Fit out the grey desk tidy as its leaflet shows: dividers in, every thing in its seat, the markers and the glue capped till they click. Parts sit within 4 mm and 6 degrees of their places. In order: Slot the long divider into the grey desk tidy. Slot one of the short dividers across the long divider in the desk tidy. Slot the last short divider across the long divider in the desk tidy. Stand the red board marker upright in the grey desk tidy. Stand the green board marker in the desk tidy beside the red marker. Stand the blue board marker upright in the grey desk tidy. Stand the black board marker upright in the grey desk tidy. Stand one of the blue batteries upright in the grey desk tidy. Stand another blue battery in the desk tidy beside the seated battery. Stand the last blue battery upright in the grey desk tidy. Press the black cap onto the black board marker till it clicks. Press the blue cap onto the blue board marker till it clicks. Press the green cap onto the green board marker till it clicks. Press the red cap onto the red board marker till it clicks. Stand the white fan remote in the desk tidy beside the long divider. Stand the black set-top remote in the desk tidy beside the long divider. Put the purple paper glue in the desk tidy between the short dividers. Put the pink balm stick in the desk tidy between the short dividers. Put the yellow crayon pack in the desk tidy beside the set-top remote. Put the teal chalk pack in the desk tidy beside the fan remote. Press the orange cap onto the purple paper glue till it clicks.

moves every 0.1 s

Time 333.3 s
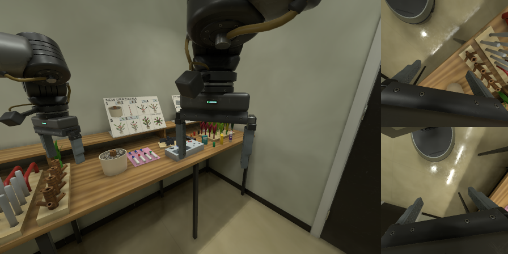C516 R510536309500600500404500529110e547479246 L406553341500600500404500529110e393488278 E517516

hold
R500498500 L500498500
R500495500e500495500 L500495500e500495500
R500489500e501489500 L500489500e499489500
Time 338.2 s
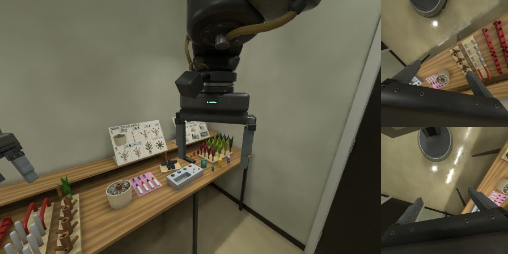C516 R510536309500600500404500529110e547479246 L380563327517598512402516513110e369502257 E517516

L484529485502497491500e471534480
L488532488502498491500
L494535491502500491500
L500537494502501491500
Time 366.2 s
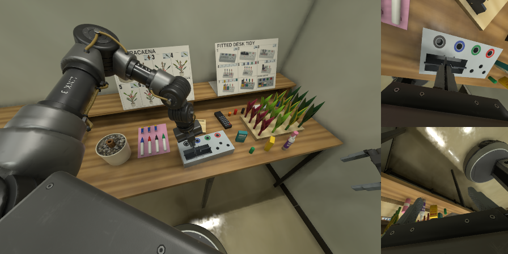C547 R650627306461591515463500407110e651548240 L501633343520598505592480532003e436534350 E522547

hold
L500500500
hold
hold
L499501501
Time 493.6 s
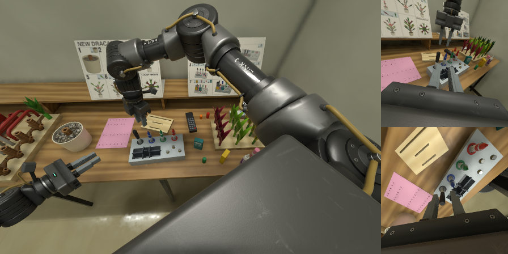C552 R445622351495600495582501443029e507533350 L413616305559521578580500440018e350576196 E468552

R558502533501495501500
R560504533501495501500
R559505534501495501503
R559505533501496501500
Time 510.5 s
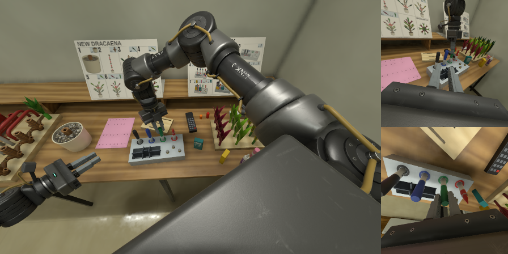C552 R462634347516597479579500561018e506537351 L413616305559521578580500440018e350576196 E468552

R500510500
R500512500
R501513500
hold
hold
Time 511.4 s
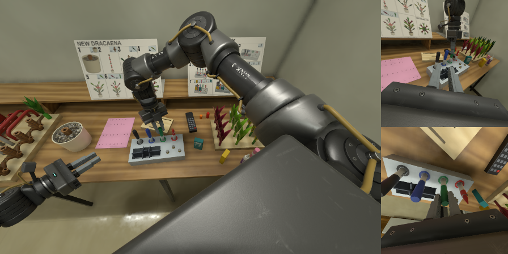C552 R462634346516596479579500561018e506537350 L413616305559521578580500440018e350576196 E468552

R500500500500500500500
hold
hold
R500497500
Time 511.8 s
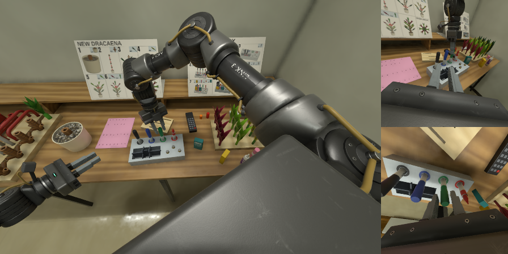C552 R462634347516596479579500561029e506538350 L413616305559521578580500440018e350576196 E468552

R501485500
R501471500500499500500
R506461504500497500500
R512461509501495501500
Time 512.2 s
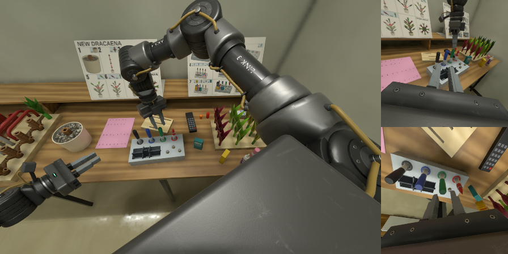C552 R464623348516597480577500563029e508531350 L413616305559521578580500440018e350576196 E468552

R525471520501490502500
R537486529501484503503e530478507
R547499538501479503500
R552506542502476503504
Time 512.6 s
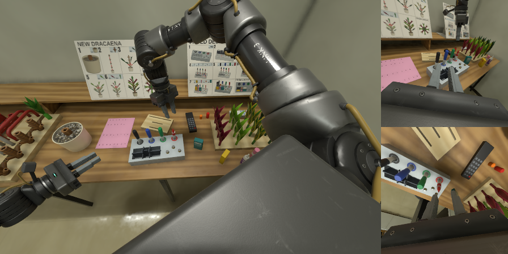C552 R476618358516597484564502577032e519522353 L413616305559521578580500440018e350576196 E468552

R554510544502476502500e541504514
R554512544502476501500e540508513
R554512544502475500500e538512512
R555512545502475499503
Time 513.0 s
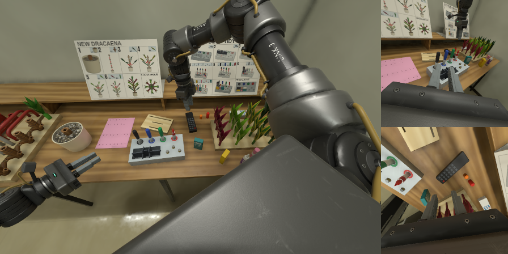C552 R500622378518598494530501595037e535524358 L413616305559521578580500440018e350576196 E468552

R554513544501476498500e530513508
R553515542501476497500e526515507
R549522537500479496500e523522507
R542528529500483496500e516524506
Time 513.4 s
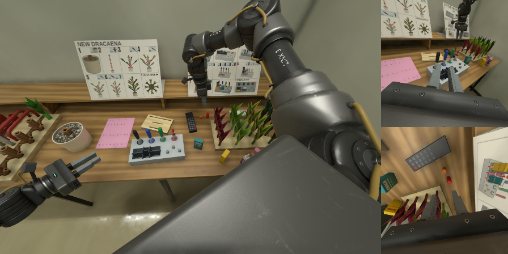C552 R521630394523597500500500600036e546530361 L412616305559521578580500440018e350576196 E468552

R528533518500489496500e508530506
R514532509500493498500e502529505
R504525503500497499500
R501519500
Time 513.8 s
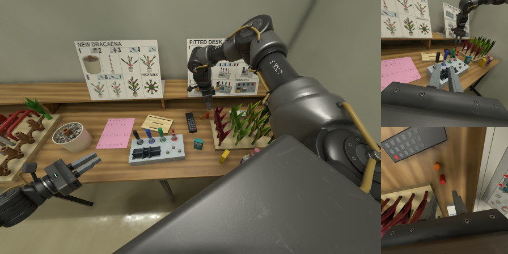C552 R527642398526597502492500600036e548541363 L413617305559521578580500440018e350576196 E468552

R500520499
R500523499
R500522500e499521501
R499516500e502518502
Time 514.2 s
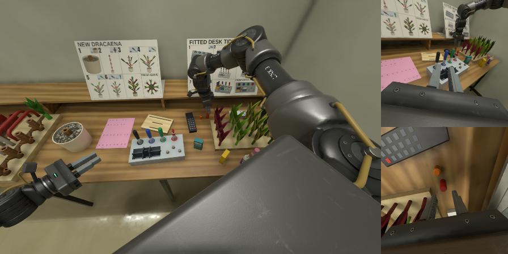C552 R526649398526597502492500600036e547548363 L413617305559521578580500440018e350576196 E468552

R500509500e502511501
hold
hold
hold
hold
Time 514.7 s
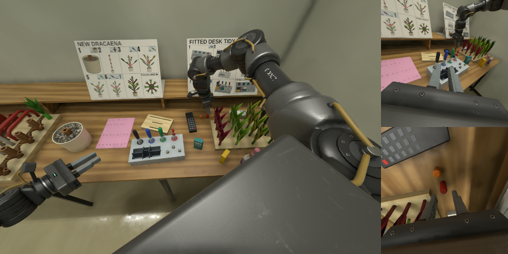C552 R526651398526597502492500600036e547550364 L413616305559521578580500440018e350576196 E468552

R500510500
R500519500
R500524499
R499521500500500500464
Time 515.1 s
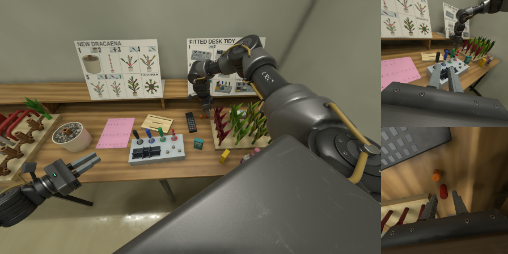C552 R526657398526597502492500600036e545554363 L413616305559521578580500440018e350576196 E468552

R500514499
hold
hold
hold
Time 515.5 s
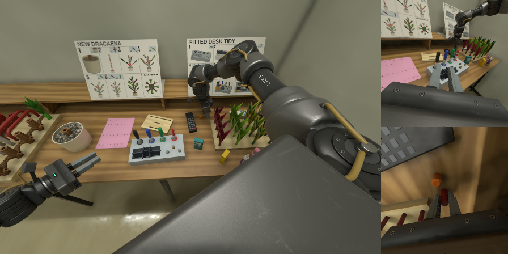C552 R526661397526597502492500600018e545557363 L413616305559521578580500440018e350576196 E468552

hold
R500498501
R497489500
R495479500
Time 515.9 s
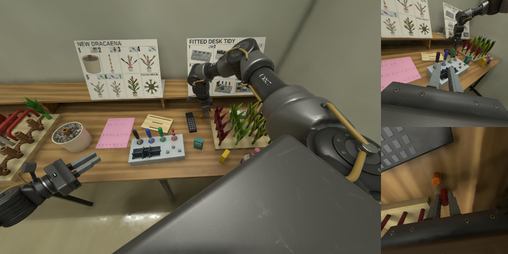C552 R526658397526597502492500600018e545556363 L413616305559521578580500440018e350576196 E468552

R492470499
R491465499
R489460499
R489457498
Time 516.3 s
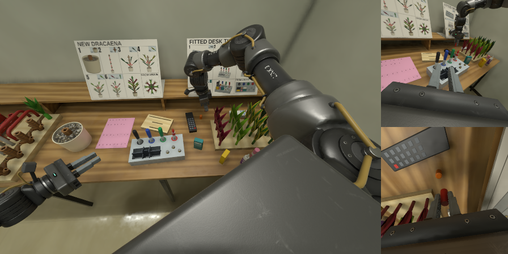C552 R522644397526597502492500600018e545547363 L413616305559521578580500440018e350576196 E468552

R489454496500501500500
R490454492500503501500e501466496
R484457483500508502500e498463494
R475462472500512502500e494466493
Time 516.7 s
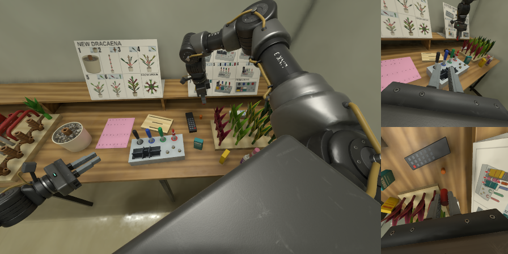C552 R516626392524597501499499600018e545534362 L412616305559521578580500440018e350576196 E468552

R466470462500516502500e487471492
R461477457499519502500e483479493
R458483454499520502500e478481492
R457486453499520501500e475485492
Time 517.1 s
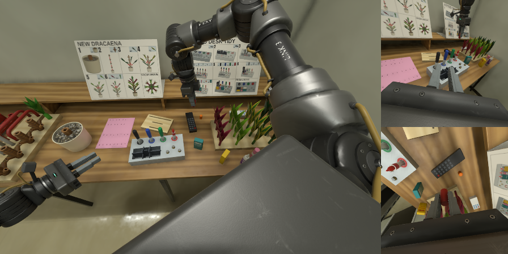C552 R503617378521598496521500598018e539524359 L413616305559521578580500440018e350576196 E468552

R458488452499520500500e472487491
R459490453498521499500e470489490
R460494455498520498500e469496491
R463502459498518498500e470505493
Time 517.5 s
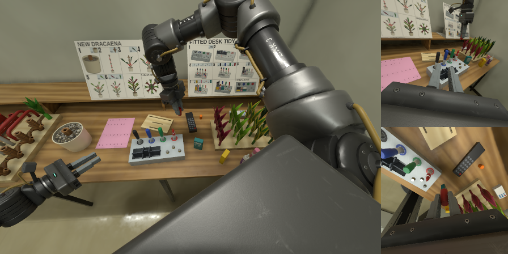C552 R485614357520597488550500587018e527519355 L413617305559521578580500440018e350576196 E468552

R473516469499514498500
R481527479499510498500
R490530489499506499500
R495525495
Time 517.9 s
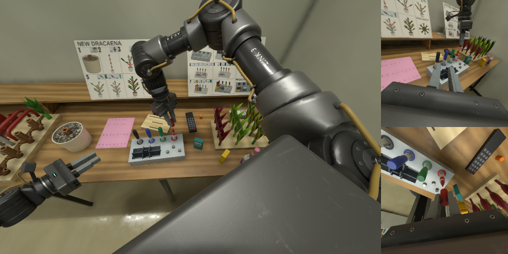C552 R478622349521596484560500580018e518527354 L413616305559521578580500440018e350576196 E468552

R499515498
hold
hold
hold
hold
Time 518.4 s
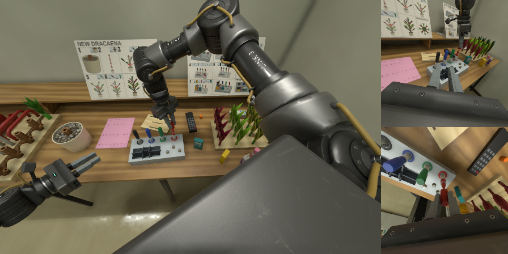C552 R477626348521597484560500580018e518530355 L413616305559521578580500440018e350576196 E468552

R500506501
R500512501
R500516500
R500515500
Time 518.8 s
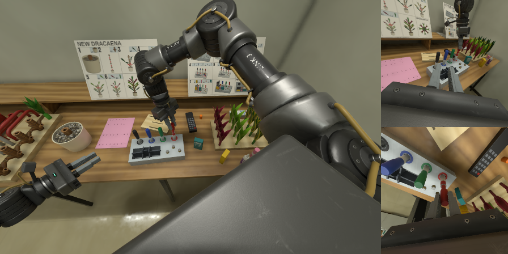C552 R477629349521597484560500580018e517532355 L413616305559521578580500440018e350576196 E468552

R500513500
R500511500
R500510500
R500510500
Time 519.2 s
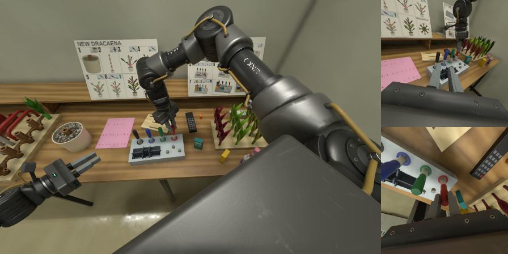C552 R477634348521597484560500580018e516536355 L413616305559521578580500440018e350576196 E468552

R500510500
R501513500
hold
hold
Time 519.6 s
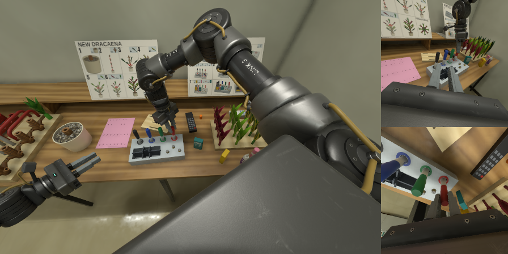C552 R477635349521597484560500580018e515537356 L412616305559521578580500440018e350576197 E468552

R501512501500500500500
hold
hold
R502506501
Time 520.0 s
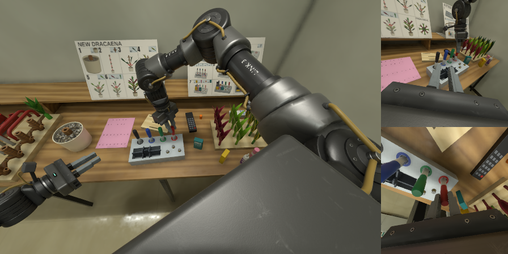C552 R477635349521596484560499580018e515537356 L412616305559521578580500440018e350576197 E468552

R502500501
R501499501
R501499501500500500511
R501499500500500500500
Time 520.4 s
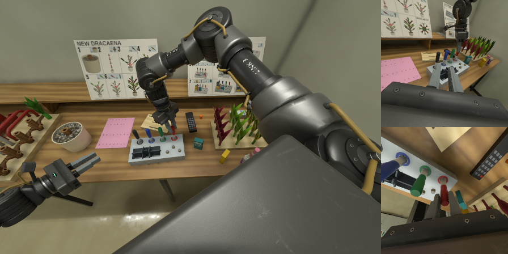C552 R477634348521596484560500580027e516536355 L413616305559521578580500440018e350576196 E468552

hold
R500500500
R500498500
R500485500
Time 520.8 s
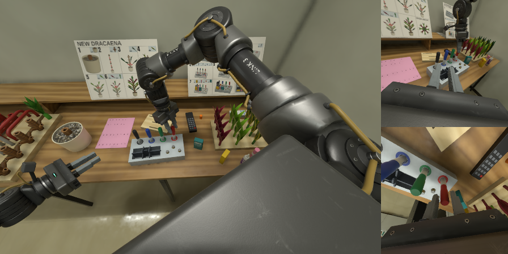C552 R477634348521596484560500580029e516536355 L413616305559521578580500440018e350576196 E468552

R501471501500501500500
R508466505499506502500
R518469511498512503503e535479507
R533477520497522505500
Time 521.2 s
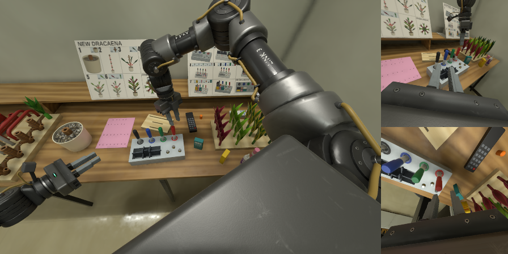C552 R482621352516597481569503573032e524528357 L413616305559521578580500440018e351576196 E468552

R543484526496529505507
R551490530495533506500
R551492531496533506505
R551494532496534505500
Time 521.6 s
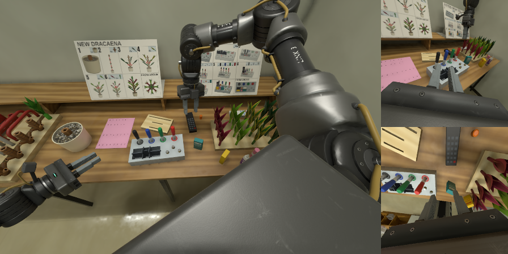C552 R501617363497596472593513535041e554529361 L412617305559521578580500440018e350576196 E468552

R550493532496534504504
R552493533496533504500
R553493534496534504505e558509486
R554495534495533504500e552508484
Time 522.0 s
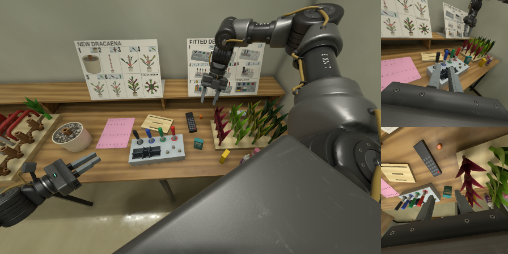C552 R520615376480594472598519493050e581533357 L413617305559521578580500440018e350576196 E468552

R555495534496533504505e545508483
R556496534496533503500
R557498534495534502505
R558501533495534502500
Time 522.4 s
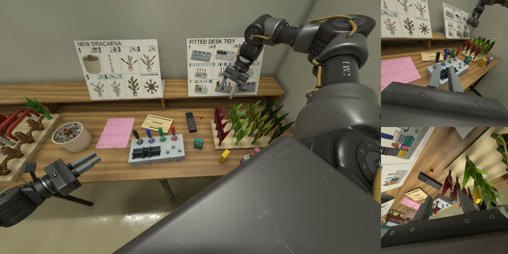C552 R545613391462590480580521443060e597537351 L412616305559521578580500440018e350576196 E468552

R560504531495533502504
R561506528495532501500
R562507525494531500500
R564509521493531500500
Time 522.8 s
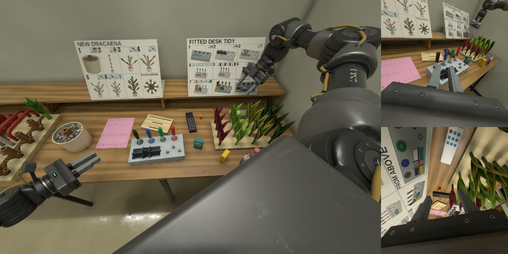C552 R570615402454588492546516413064e605542347 L412616305559521578580500440018e350576196 E468552

R564510516492530500500
R563514510491527499500e494506506
R559518504491524498503e488510510
R544520497492517498500e489513508
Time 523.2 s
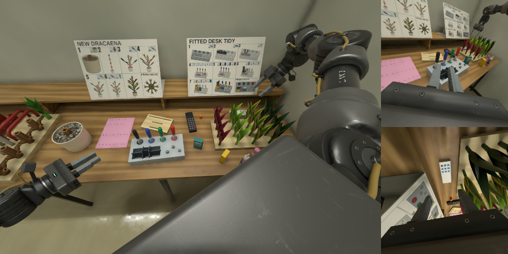C552 R595621406453588498511504401065e603545348 L412616305559521578580500440018e350576196 E468552

R527521492494510499500
R512519494
R505517497
R500522500
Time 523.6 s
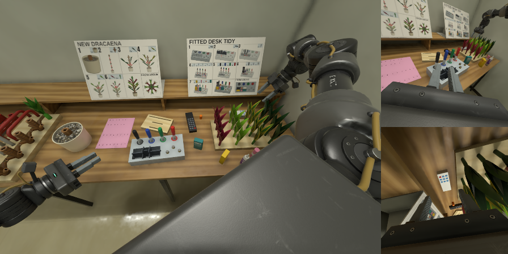C552 R599628404453588498506500400067e602550349 L412616305559521578580500440018e350576196 E468552

R500530500
R500537500
R500541500
R500540500
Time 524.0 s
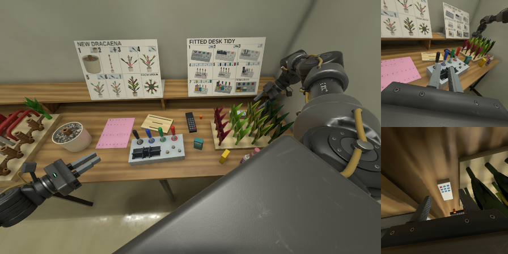C552 R599644404453588497506500400067e602559349 L412616305559521578580500440018e350576196 E468552

R500535500
R500526500
R500517500
R500508500
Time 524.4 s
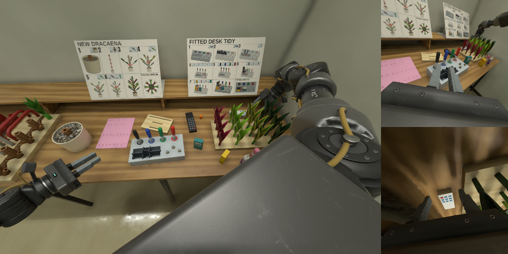C552 R599654403453588497506500400067e599567349 L413616305559521578580500440018e350576196 E468552

hold
hold
hold
R500501500
R499503500499500501500
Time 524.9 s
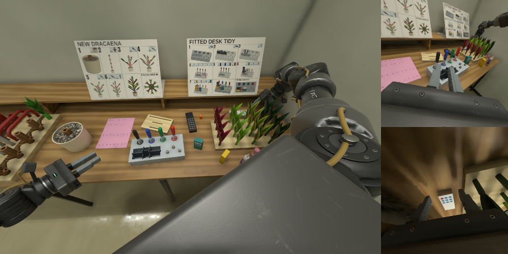C552 R599654404453588498506500400067e599568349 L413616305559521578580500440018e350576196 E468552

R498505500499500502500
R497505500500500503500
R498505500
R498505500500500502500
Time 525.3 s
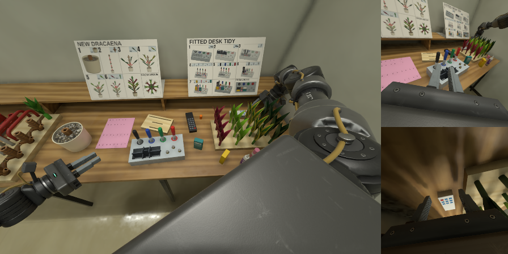C552 R598656404450587497506500400067e598571349 L413616305559521578580500440018e350576196 E468552

R497505500500500502500
R497506499500500502500
R497505499500500502500
R497505499500500502500
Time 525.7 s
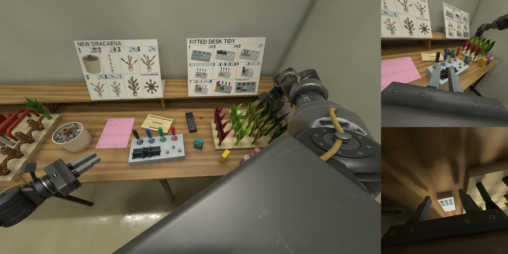C552 R597659403448585497506500400067e597573349 L413617305559521578580500440018e350576196 E468552

R496505500500500502500
R496505500500500502500
R495504500
R495503500
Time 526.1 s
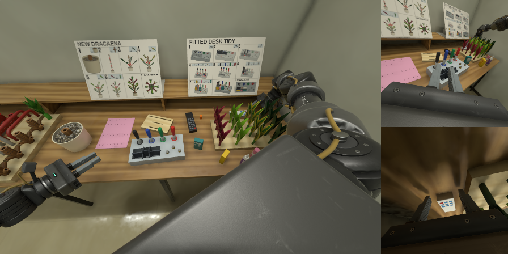C552 R595660403446584497506500400067e596576349 L413617305559521578580500440018e350576196 E468552

R495503499500500501500
R495503499
R495503499
R494502500
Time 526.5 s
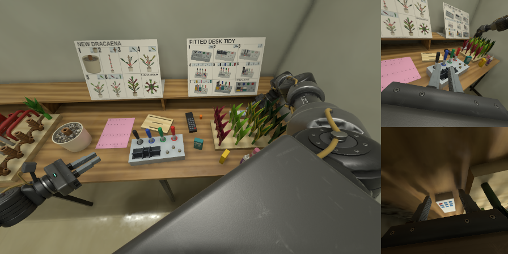C552 R593662403445584497506500400067e596576349 L412616305559521578580500440018e350576196 E468552

R495502499
R494502500
R495502499
R496501500
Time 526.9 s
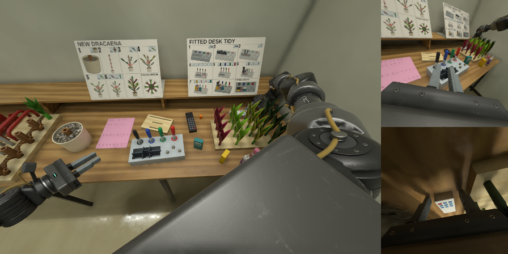C552 R591663403445584497506500400067e596576349 L413617305559521578580500440018e350576196 E468552

hold
R499500500
hold
hold
L496489506
